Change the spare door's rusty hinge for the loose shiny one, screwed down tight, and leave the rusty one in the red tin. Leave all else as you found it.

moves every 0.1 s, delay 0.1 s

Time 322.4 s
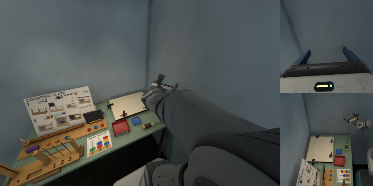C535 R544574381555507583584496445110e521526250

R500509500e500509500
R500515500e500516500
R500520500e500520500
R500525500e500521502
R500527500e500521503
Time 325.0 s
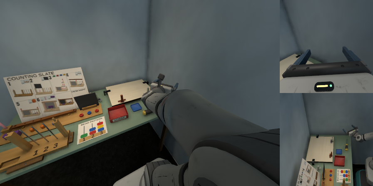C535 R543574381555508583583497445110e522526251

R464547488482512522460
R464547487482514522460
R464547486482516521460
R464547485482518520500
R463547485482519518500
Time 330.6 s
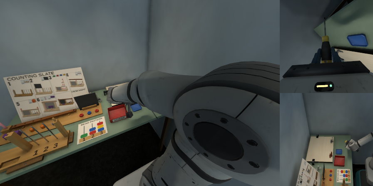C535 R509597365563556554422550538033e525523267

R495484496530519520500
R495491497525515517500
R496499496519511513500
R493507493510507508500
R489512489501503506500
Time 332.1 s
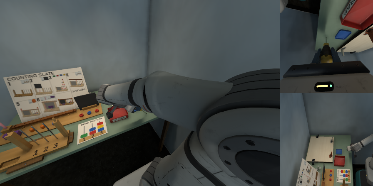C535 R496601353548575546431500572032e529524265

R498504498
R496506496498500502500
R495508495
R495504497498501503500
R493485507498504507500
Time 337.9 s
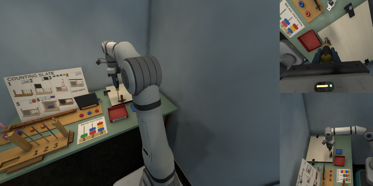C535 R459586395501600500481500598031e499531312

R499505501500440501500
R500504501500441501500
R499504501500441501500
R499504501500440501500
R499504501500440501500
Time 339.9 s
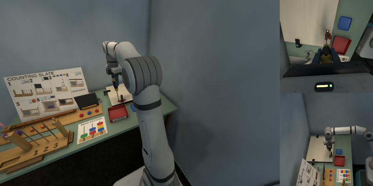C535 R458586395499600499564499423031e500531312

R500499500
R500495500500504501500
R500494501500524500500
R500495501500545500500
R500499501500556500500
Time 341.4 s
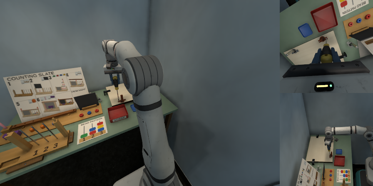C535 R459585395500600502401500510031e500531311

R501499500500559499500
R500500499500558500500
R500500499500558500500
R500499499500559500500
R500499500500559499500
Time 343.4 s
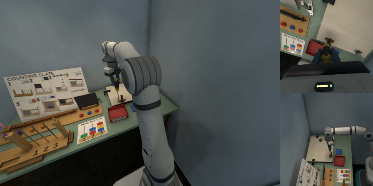C535 R459586395501600500544500590031e499531312

R500504502500440500500
R500504502500440501500
R500504502500440501500
R500504502500440500500
R499504501501440500500
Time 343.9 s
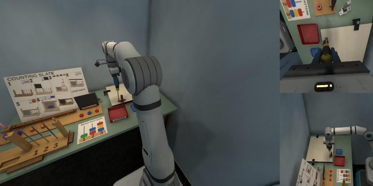C535 R459586395501600501442500581031e500531312

R500504501501440501500
R500504502500440501500
R499504502500440500500
R499504501501440500500
R499504501501440501500
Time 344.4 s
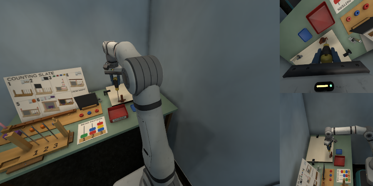C535 R459586396500600501401500488031e500531312

R499504501501440501500
R499504501501440500500
R499504501501440501500
R499504501500440501500
R499504501501440501500
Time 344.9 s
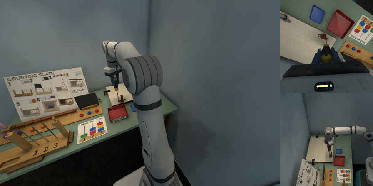C535 R458586395498600500463499407031e500531312

R499504500501440501500
R499504500501440501500
R499503501500444501500
R499499501500464500500
R500495501500489500500
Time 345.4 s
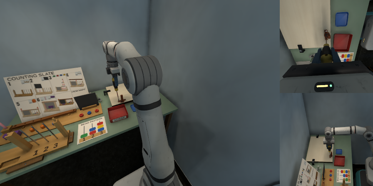C535 R458586395499600498559499419031e499532313

R500494500501520500500
R500495500501545501500
R500499501501557500500
R501500501500559499500
R500499500500558499500
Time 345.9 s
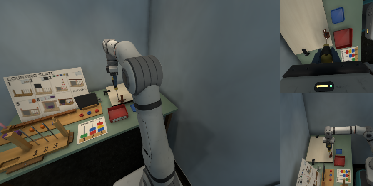C535 R458584395498600500514500401031e500531312

R500499500500558500500
R500499500500559500500
R501500500500559500500
R501500500500559500500
R501499500500559500500
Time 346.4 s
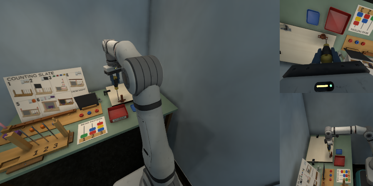C535 R459584396499600501414500449031e500531311

R500499500500559500500
R500500500500558500500
R501500499500558500500
R501500499500559500500
R500499499500559499500
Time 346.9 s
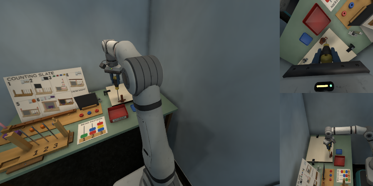C535 R459584396500600502409499541031e500531311

R500499500500559499500
R500500500500559500500
R501500499500559500500
R500500499500559500500
R500500499500559500500
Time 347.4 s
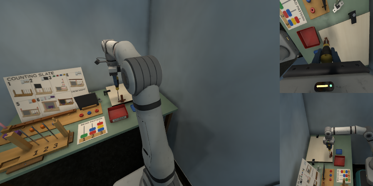C535 R459584395501600500503500600031e500531312

R500500499500558499500
R500501499500555499500
R499505500500535500500
R500508500500513500500
R500506500500502500500
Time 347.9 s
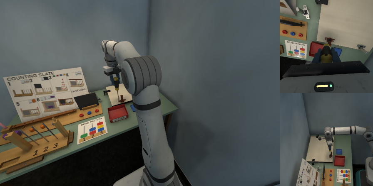C535 R459585395501600499576500565031e499531312

hold
hold
R500504501500476500500
R500504501500452500500
R500504501500441500500
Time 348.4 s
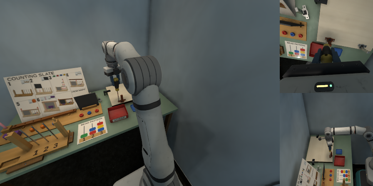C535 R459586395501600499569500572031e499531312

R500504501500441501500
R500504501500440501500
R500504502500440500500
R500504502500440500500
R500504502500440501500
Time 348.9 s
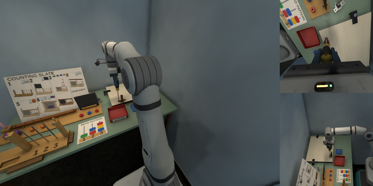C535 R459586395501600500471500596031e499531312

R500504501501440501500
R499504501501440500500
R499504502501440500500
R499504502500440500500
R499504502500440501500
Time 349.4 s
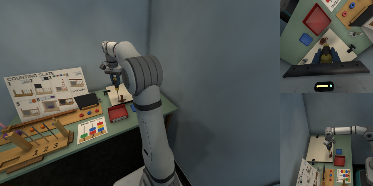C535 R459586395500600501402500520031e500531312

R499504501501440501500
R499504501501440501500
R499504501501440501500
R499504501501440501500
R499504501501440501500
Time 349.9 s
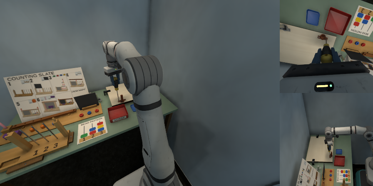C535 R458586395499600500444499417031e500531312

R499504501501440501500
R499504501501440501500
R499504500501440501500
R499503500501444501500
R499499501500464500500
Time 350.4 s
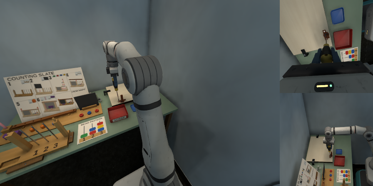C535 R458586395499600499536499407031e500531312

R499495501500490500500
R500494501501521500500
R500495500501545501500
R500498500500556500500
R500500501500558499500
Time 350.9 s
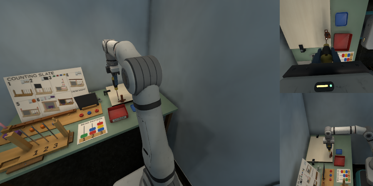C535 R458584395498600500525500403031e500531312

R500500500500558499500
R501500500500559500500
R501499500500559500500
R501499500500559500500
R500499501500558500500
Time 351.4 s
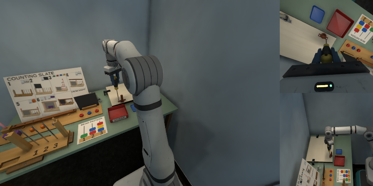C535 R458584395499600501435500424031e500531311

R501500500500558500500
R501500500500559500500
R501499499500559499500
R500499499500559499500
R500500500500559500500
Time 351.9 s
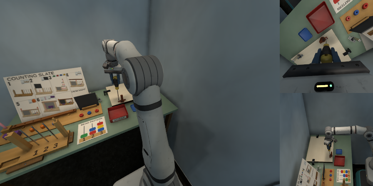C535 R459584395501600501405500531031e500531311

R501500500500559500500
R501499499500559500500
R500500499500559500500
R500500499500558500500
R500500499500558499500
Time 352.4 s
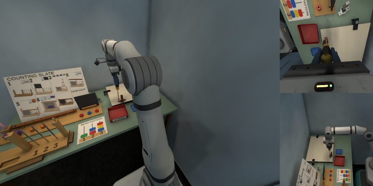C535 R459584395501600501472500596031e500531312

R500499499500559499500
R499500500500559499500
R499502500500555500500
R500505500500535500500
R501507499500514500500
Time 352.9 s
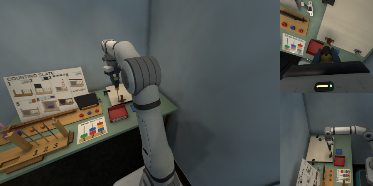C535 R459585395501600499574500568031e499531312

R500506500
hold
hold
R500504500500476500500
R500504500501452501500
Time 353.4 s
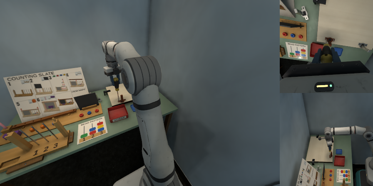C535 R459586395501600499577500563031e499531313

R500504501500441501500
R500504502500440500500
R500504502500440500500
R500504501500440501500
R500504501500440500500
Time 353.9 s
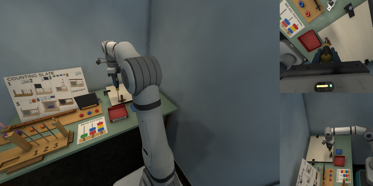C535 R459586395501600500492500600031e500531312

R499504502500440500500
R500504502500440500500
R500504502500440501500
R500504501501440501500
R499504501501440500500
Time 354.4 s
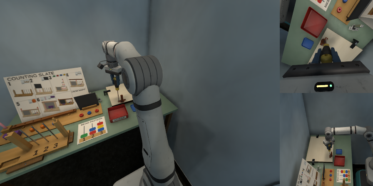C535 R459586396500600501405500530031e500531312

R499504501501440500500
R499504501501440500500
R499504501501440501500
R499504501500440501500
R499504501500440501500
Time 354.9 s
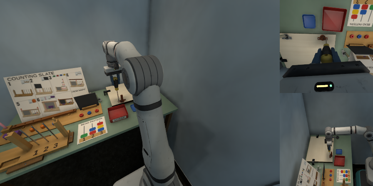C535 R459586395499600500428499431031e500531312

R499504501501440501500
R499504500501440501500
R499504500501440501500
R499504500501440501500
R499503501500444500500
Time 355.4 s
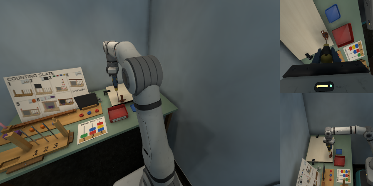C535 R458586395499600499516500401031e500531312

R499499501500464500500
R499495501500489500500
R500494500501520501500
R500496500501545500500
R501498501500557500500
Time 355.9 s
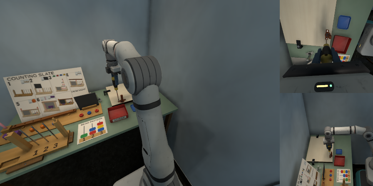C535 R458584395499600499553500415031e500531312

R500499501500559500500
R500500500500558499500
R500500500500558499500
R501500500500559500500
R501499500500559500500
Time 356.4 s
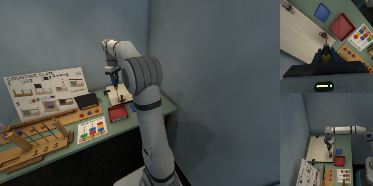C535 R458584396499600501444500417031e500531311

R501499500500559500500
R500500500500559500500
R501500500500559500500
R500499500500558500500
R500499500500558500500
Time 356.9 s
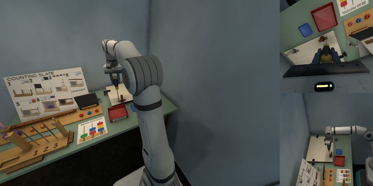C535 R459584396500600502400500500031e500531311

R501499499500559500500
R501500499500559499500
R501500499500559499500
R500500499500559500500
R500499499500559500500
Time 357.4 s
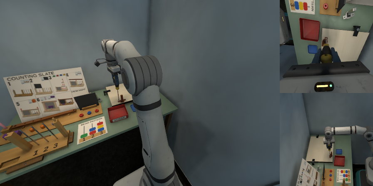C535 R459584395502600501452500587031e500531312

R500499500500559500500
R500500500500558499500
R500501499500558499500
R499502499500555500500
R499505500500536500500
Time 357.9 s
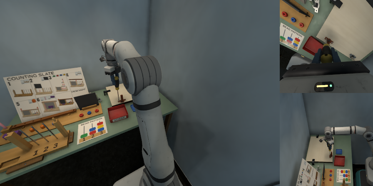C535 R459584395502600499553500585031e499531312

R500507500
R500506500
hold
hold
R500504501500476500500
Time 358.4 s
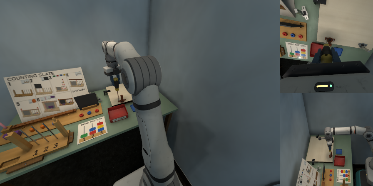C535 R459586395501600499577500564031e499531313

R500504501500452501500
R500504501500442501500
R500504501500441501500
R500504501501440501500
R500504501501440501500
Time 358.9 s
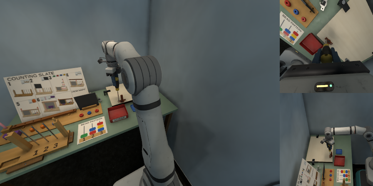C535 R459586395501600500513500599031e499531312

R500504501500440500500
R499504502500440500500
R500504502500440500500
R500504502500440501500
R500504501501440501500
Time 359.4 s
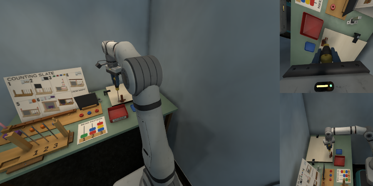C535 R459586395501600501419500559031e500531312

R499504501501440500500
R499504501501440500500
R499504502500440500500
R499504501501440501500
R499504501501440501500
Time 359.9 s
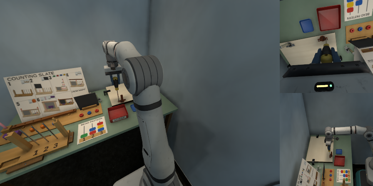C535 R459586396499600501410499457031e500531312

R499504501501440501500
R499504501500440501500
R499504501501440501500
R499504500501440501500
R499504500501440501500
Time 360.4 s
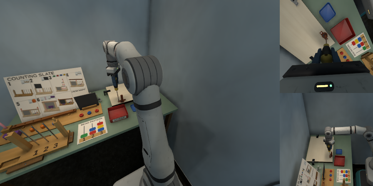C535 R458585395499600499494499400031e500531312

R499503500500444501500
R499499501500464501500
R499495501500489500500
R500494500501520500500
R500496500501545500500
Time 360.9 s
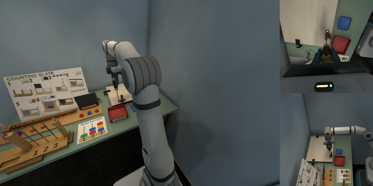C535 R458584395500600498559499419031e500531312

R500498501501557500500
R500499501500558500500
R501499500500558500500
R501500500500559500500
R500500500500559499500
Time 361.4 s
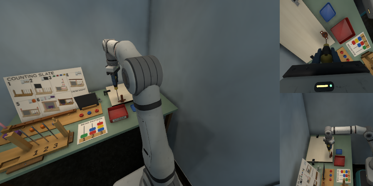C535 R458584395498600500473500404031e500531312

R500499500500559499500
R501499500500559500500
R501500500500559500500
R501500500500559500500
R500500500500558500500
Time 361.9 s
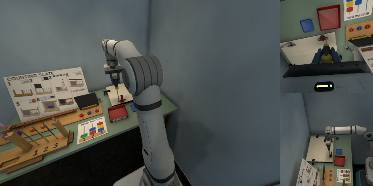C535 R459584396500600502401500489031e500531311

R501499499500558500500
R501499499500559500500
R500500500500559500500
R500500500500559500500
R500500499500559499500
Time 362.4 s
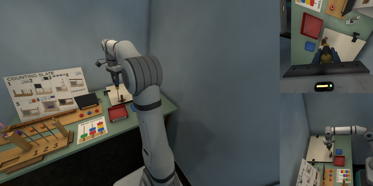C535 R459584396501600501442500582031e500531312

R500499499500559499500
R500499499500558500500
R500500499500558500500
R500500499500559499500
R499502500500555499500
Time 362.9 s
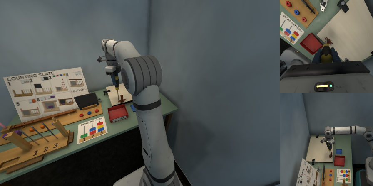C535 R459584395501600500534500594031e499531312

R500505500500535500500
R500508500500514500500
R500506500
hold
hold
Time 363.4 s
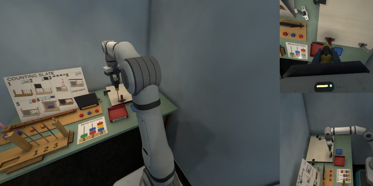C535 R459586395501600499577500563031e499531313

R500504501500476500500
R500504501500452501500
R500504501500441501500
R500504501500440501500
R500504501501440501500
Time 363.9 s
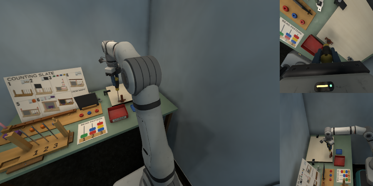C535 R459585395502600499524500597031e499531312

R500504501501440501500
R500504501500440500500
R499504502500440500500
R500504502500440500500
R500504502500440501500
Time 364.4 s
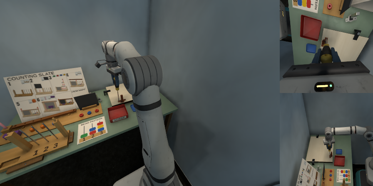C535 R459585395501600501426500567031e500531312

R500504501500440501500
R499504501501440500500
R499504501501440500500
R499504501501440500500
R499504501500440501500
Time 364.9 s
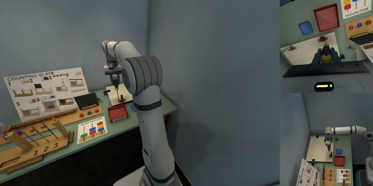C535 R459585395499600501406500467031e500531312

R499504501501440501500
R499504501500440501500
R499504501501440501500
R499504501501440501500
R499504500501440501500
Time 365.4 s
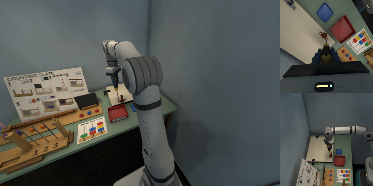C535 R458585395499600499484499401031e500531312

R499504500501440501500
R499503500500444501500
R499499501500464501500
R499495501500489500500
R500494500501521500500
